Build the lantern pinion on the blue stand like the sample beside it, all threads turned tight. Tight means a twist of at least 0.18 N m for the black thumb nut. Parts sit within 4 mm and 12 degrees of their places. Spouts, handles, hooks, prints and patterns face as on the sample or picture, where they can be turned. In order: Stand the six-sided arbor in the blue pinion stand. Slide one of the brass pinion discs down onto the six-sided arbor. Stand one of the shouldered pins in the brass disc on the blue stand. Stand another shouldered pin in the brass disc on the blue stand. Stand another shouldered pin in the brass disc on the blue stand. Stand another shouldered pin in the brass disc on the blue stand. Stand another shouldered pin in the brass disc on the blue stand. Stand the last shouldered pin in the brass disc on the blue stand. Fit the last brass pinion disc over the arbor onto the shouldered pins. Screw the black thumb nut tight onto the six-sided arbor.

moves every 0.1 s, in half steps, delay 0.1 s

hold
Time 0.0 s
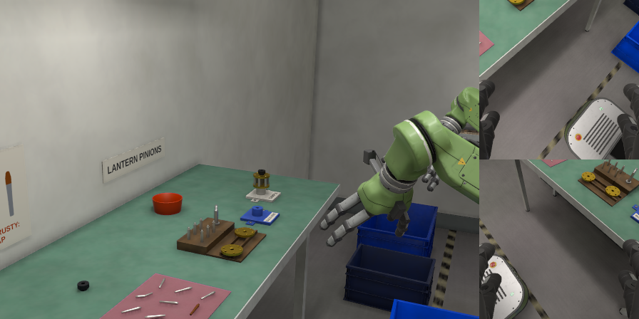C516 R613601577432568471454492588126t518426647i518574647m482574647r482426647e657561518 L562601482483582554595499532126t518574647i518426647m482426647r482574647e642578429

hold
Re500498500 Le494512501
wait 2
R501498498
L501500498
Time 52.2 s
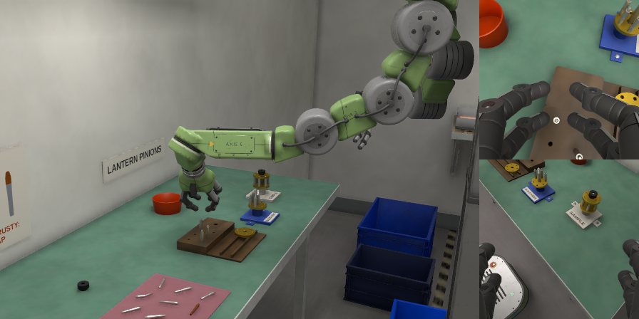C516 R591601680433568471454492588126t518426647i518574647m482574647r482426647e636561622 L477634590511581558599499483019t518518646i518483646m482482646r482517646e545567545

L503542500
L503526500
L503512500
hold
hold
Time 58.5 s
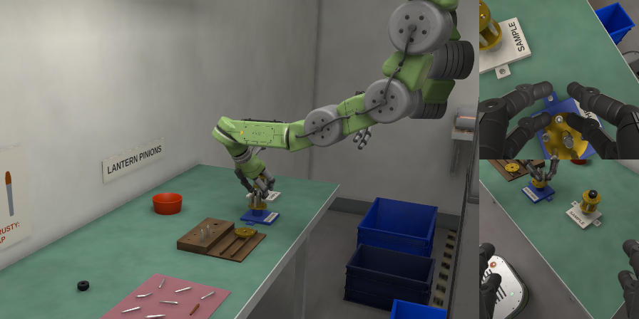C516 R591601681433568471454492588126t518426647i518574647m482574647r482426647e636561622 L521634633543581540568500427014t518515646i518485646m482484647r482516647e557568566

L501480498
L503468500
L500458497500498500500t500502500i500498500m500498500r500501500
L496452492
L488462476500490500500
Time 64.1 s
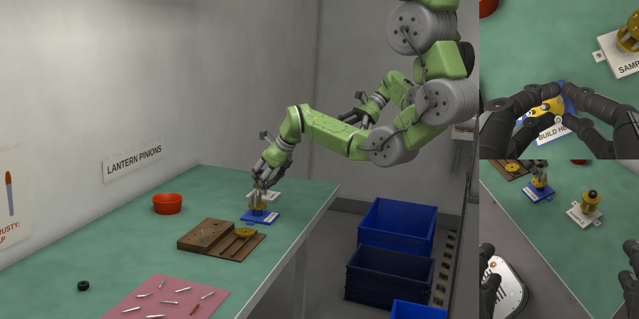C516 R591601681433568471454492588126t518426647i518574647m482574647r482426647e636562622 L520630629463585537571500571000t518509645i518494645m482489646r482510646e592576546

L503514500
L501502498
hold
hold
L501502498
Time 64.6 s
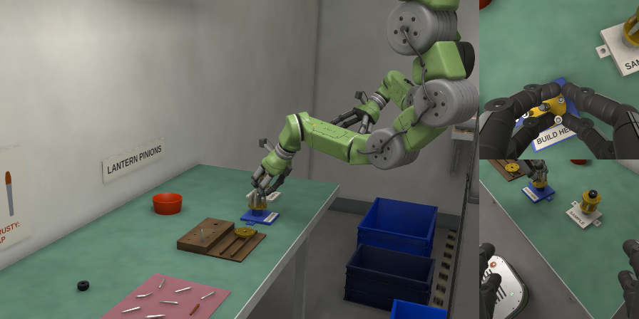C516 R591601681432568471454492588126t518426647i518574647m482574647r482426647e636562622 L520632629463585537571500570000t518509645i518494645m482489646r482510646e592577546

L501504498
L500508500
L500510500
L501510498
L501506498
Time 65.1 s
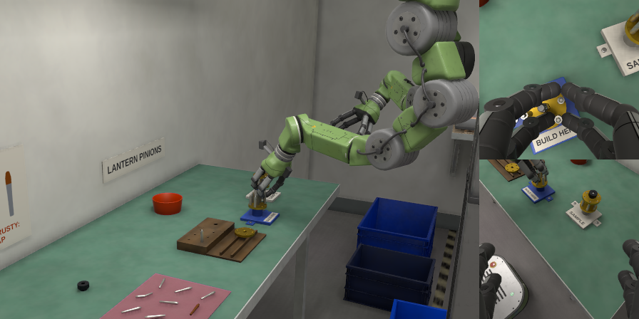C516 R591601681433568471454492588126t518426647i518574647m482574647r482426647e636562622 L520634630463585537571500570000t518509645i518494645m482489646r482510646e592577547

hold
hold
hold
Li500499500m500504498
Lt500503501i500496501m500501499r500500499
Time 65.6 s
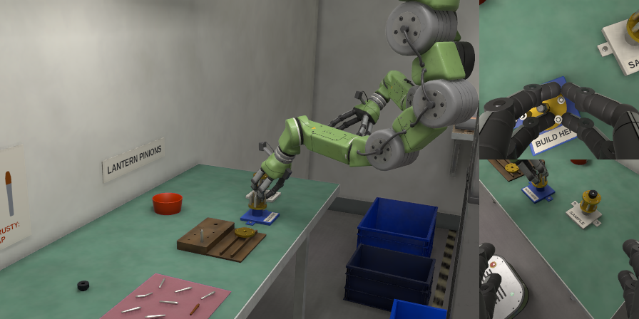C516 R591601681433568471454492588126t518426647i518574647m482574647r482426647e636562622 L520634630463585537571500570000t518509645i518494645m482489646r482510646e592577547

Lt500505501i500492501m500497500r500504500
Lt500506502i500492502m500496501r500505501
Li500494501m500495501r500505501
hold
L501496498r500501500
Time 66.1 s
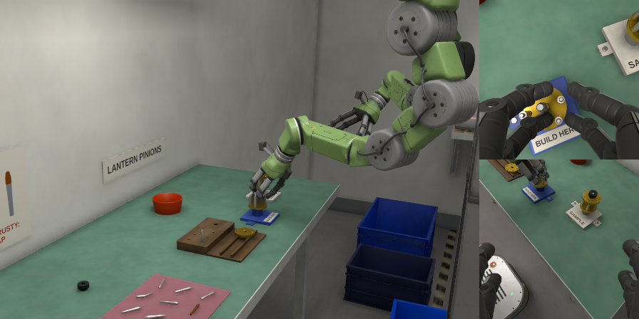C516 R591601681432568471454492588126t518426647i518574647m482574647r482426647e636562622 L520634630463585537571500570014t518515647i518485646m482485647r482515647e592577547

L501492498
L501482498
L501468498m500499500
L498458496t500502500i500498500m500497500r500502500
L496452492502500501500
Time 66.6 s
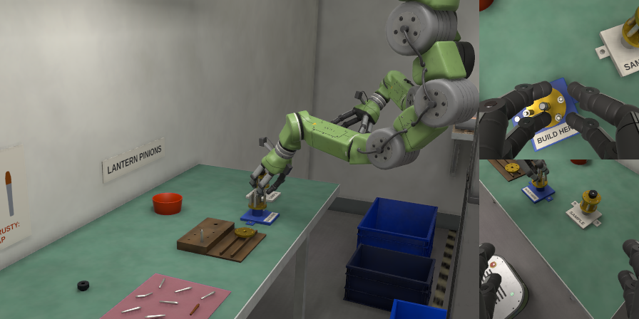C516 R591601681433568471454492588126t518426647i518574647m482574647r482426647e636562622 L520627629463585538571500570016t518516647i518484647m482483647r482516647e592576546

L485462474504500505500m500498500
L467478450508502509500
L454496428511502508500m500501500
L444500411513502512500
L439500405515502514500
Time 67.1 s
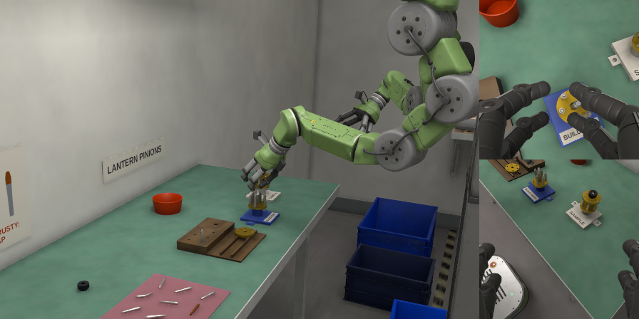C516 R591601681432568471454492588126t518426647i518574647m482574647r482426647e636562622 L510623616458579545572499569018t518517647i518483647m482482647r482517647e597576540

L437500403516502515500
L436498405515504516500
L439500405514504515500
L438500406514502515500
L436500405514502515500
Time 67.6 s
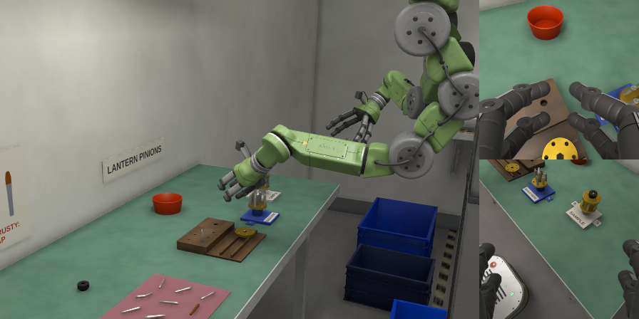C516 R591601681432568471454492588126t518426647i518574647m482574647r482426647e636562622 L494623591450566556574499567018t518517647i518483647m482483647r482517647e600579538

L436502405514502515500
L438506406514502515500
L448518419513502512500
L461534441508502509500
L478550466504500505500
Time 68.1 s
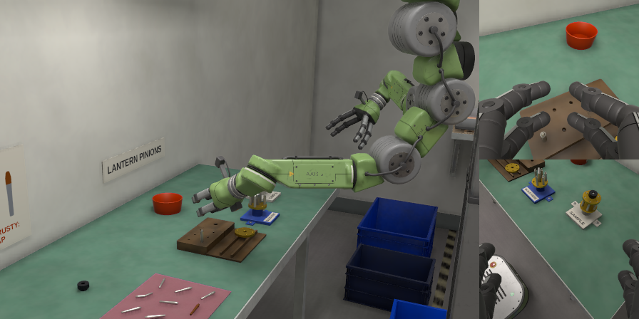C516 R591601680433568471454492588126t518426647i518574647m482574647r482426647e636562622 L479627569445553565576499565018t518517647i518483647m482483647r482517647e589582538

L494558485
L502552497
L503536500500500500500
L503520500
hold
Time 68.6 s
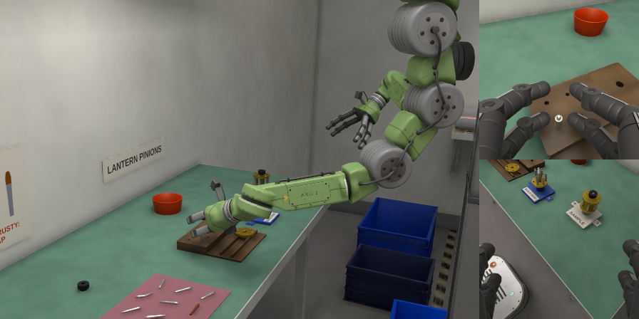C516 R591601680433568471454492588126t518426647i518574647m482574647r482426647e636562622 L478638567445552565576500565018t518517647i518483647m482483647r482517647e586584537

L502502501
hold
L503498500
hold
L500498500
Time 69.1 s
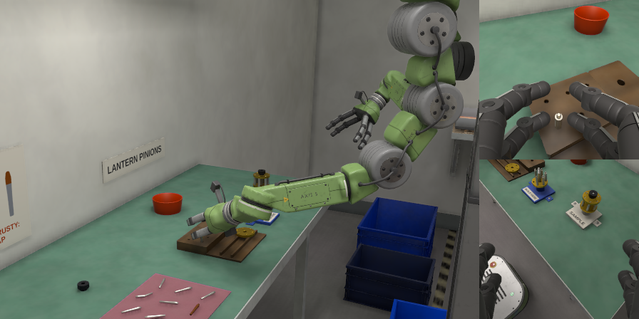C516 R591601680433568471454492588126t518426647i518574647m482574647r482426647e636562622 L478638567445552565576500565018t518517647i518483647m482483647r482517647e586584537

L499498502
hold
L502494501t500494500i500505500m500505500r500494500
L502484501
L503466500t500494500i500505500m500505500
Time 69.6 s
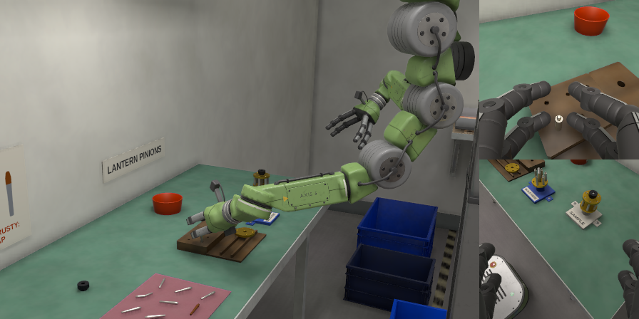C516 R591601680433568471454492588126t518426647i518574647m482574647r482426647e636562622 L477636568445552565576500565010t518512647i518486647m482486647r482513647e586584537

L503446500t500498499i500501499m500502499r500498499
L502432504t500495498i500506498m500506498r500494498
L504428515t500499500i500502500m500502500r500498500
L510438533t500498499i500503499m500503499r500497499
L518450553502502501500t500498499i500502499m500503499r500497499
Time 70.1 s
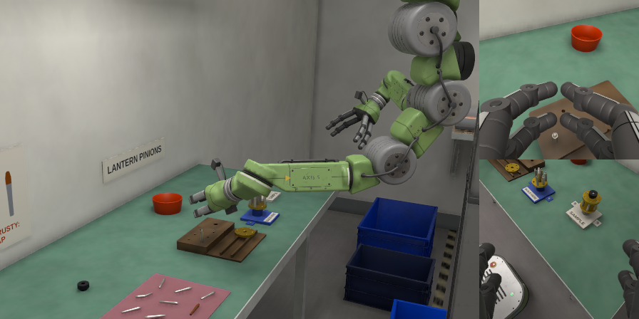C516 R591601680433568471454492588126t518426647i518574647m482574647r482426647e636562622 L479620573445552565576500565002t518509646i518490646m482491646r482509646e589581538

L527468570t500501501i500500501m500500501r500501501
L536482582500504500500m500499501
L547492587t500502501r500502501
L553496589502504501500
L560498590
